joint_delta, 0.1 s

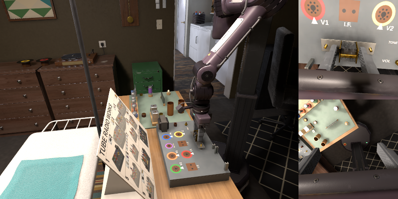R joints 149 -12 -117 70 -78 67 164, 436 87 574, 0 0 -100, 0 -100 0, 110. L joints 77 117 -130 97 -39 0 96, 108 587 82, 0 0 -100, 47 -88 0, 42. Torso joints 934. Base. Camera 41 1250 595, 35 -81 -46, -93 -38 -5

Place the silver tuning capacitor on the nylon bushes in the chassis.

R500502501502500499500500 L500501500501500501499502 B500500500
